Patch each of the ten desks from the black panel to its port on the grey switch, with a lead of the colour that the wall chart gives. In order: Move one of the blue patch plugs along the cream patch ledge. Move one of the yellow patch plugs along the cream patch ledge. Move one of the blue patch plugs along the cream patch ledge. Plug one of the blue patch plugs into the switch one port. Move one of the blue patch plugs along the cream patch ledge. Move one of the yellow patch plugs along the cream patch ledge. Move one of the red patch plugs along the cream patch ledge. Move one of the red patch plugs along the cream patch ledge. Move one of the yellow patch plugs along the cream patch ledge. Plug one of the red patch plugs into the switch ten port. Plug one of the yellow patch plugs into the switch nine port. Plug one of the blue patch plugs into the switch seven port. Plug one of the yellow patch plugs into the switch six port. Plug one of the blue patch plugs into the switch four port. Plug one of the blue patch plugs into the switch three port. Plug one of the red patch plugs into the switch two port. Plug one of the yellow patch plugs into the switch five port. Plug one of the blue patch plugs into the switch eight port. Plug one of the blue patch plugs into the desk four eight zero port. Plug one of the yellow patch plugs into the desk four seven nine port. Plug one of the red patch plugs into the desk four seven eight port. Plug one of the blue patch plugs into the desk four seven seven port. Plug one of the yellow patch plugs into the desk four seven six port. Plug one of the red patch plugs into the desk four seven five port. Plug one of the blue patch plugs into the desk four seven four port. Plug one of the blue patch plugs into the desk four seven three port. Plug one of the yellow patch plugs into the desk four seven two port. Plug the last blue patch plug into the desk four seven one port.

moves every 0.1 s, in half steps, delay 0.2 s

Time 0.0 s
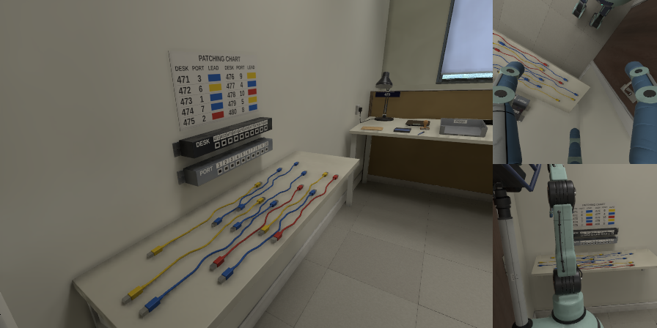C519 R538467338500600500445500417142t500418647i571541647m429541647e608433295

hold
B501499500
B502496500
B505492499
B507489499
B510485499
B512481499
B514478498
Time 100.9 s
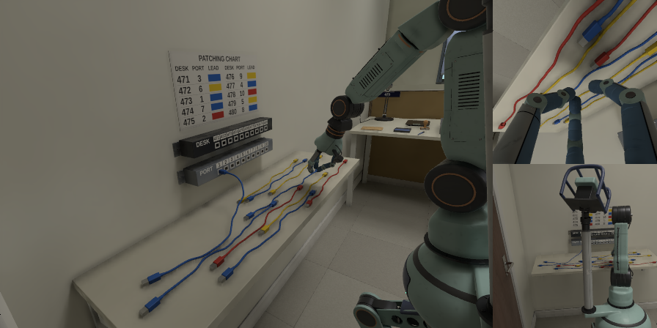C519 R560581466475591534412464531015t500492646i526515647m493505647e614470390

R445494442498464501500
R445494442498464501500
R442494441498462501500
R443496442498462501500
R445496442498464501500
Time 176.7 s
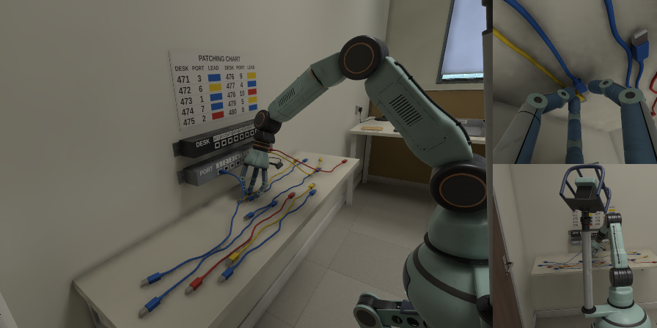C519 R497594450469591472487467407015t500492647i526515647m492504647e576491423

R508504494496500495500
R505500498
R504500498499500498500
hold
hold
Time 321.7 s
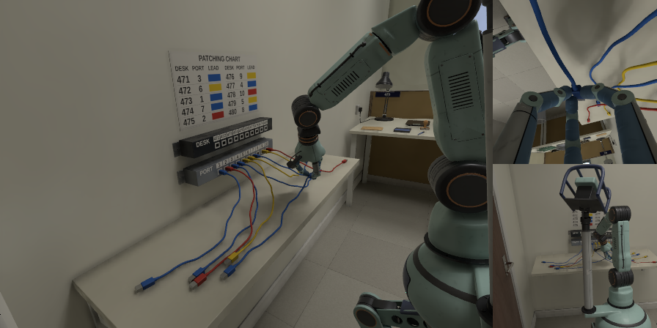C519 R552580452518591538477466591010t500487647i514508643m491500646e605472399

R478482523500464496500
R478482523500464496500t500500499m501499499
R478482523502464495500t500499498m501497498
R478482523502464495500t500499496m501496497
R478482523502464495500t500504494m504500497
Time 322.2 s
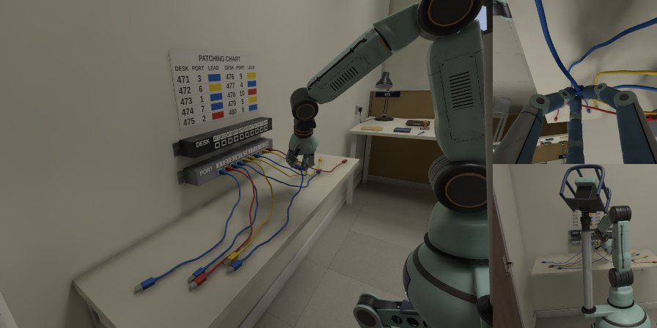C519 R545575459508590543446468578008t500492648i516511644m493505647e606472399

R477482521502464495500t500509494m506504498
R477482521502464495500t500514495m509508499
R476482524503462497500
R476484524503464497500
R476482524503464497500t500502501m502501500
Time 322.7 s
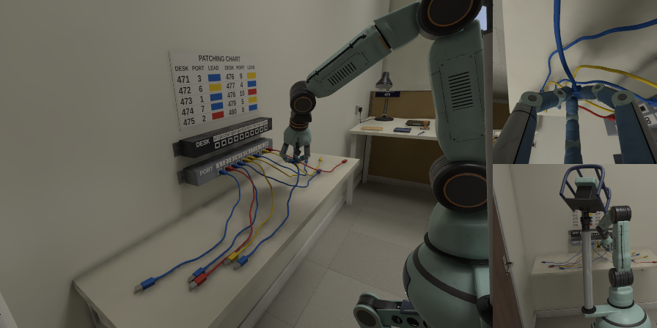C519 R538570465498589545421471554009t500489646i514509643m491501646e606472399

R475482522505464496500t500502501m502501500
R477482521505464496500t500504501m504502500
R475484522503464497500t500508498m506504500
R474486525505462496500t500511495m507505499
R474488525505464498500t500512491m508506497
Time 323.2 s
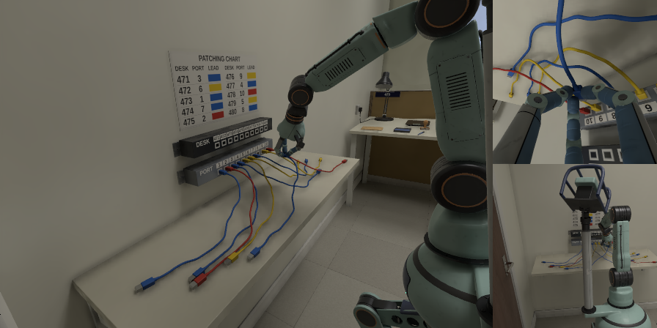C519 R531565472486588545406473523009t500489649i514510643m491502647e605472399

R473494523504468498500
R472500526504470498500
R470514525504480498500
R468524526502490499500
R472524520
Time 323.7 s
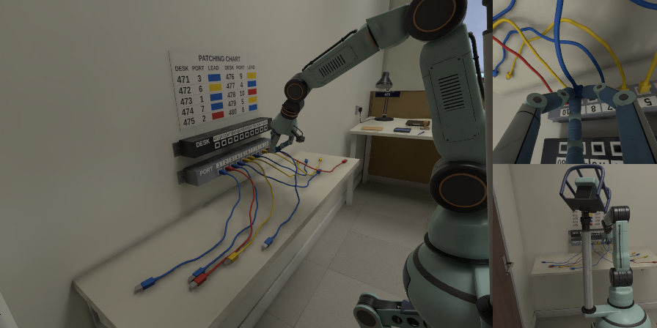C519 R524563478474587542403475491008t500492646i516511644m493505647e602473402

R480520514
R490510507
hold
hold
hold
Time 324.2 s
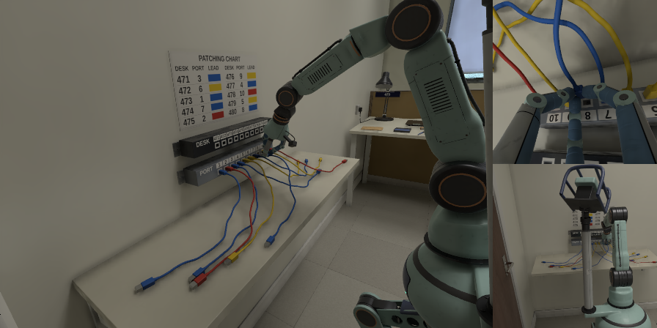C519 R517568483473587541404476487008t500492646i516511644m493505647e596476408

hold
hold
hold
R499500503501500506500
R498500505500500511500
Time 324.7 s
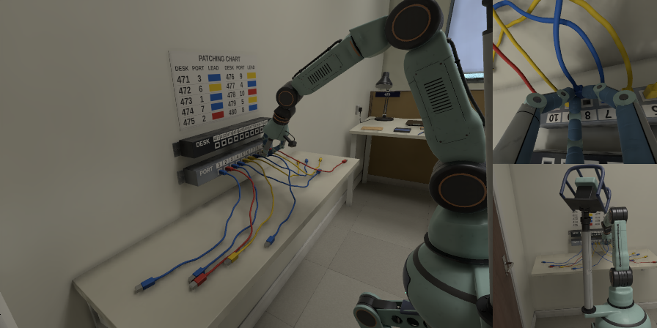C519 R517568483472587541404476487008t500492646i516511644m493505647e596476408

R500500504501500513500
R499500503501502513500
R499500503
hold
hold
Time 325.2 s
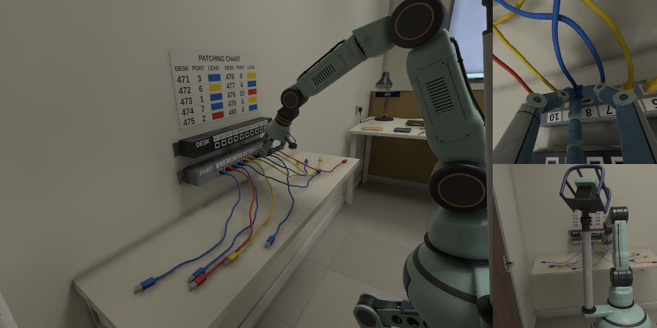C519 R516568484465584542407467487008t500492646i516511644m493505647e597475407

hold
R496498502
R493498503
R491500504
R491500504
R494500505
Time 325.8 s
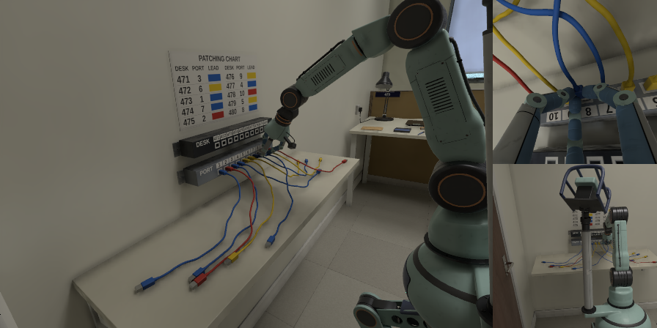C519 R516568484465584542407467487008t500492646i516511644m493505647e597476408

R494500505t500500501m501499500
R491500504t500501501
R491500504t500503500
R494500505t500508498m502502500
R492502506t500512495m502505499
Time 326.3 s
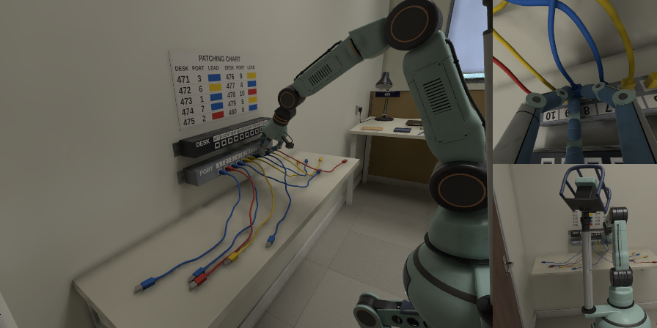C519 R514568485465584542406467487009t500488648i516507643m492502647e595476409

R492502506t500516492m503507499
hold
R498500501
R501500497t500503497m503500500
R501500497t500504496m504499500
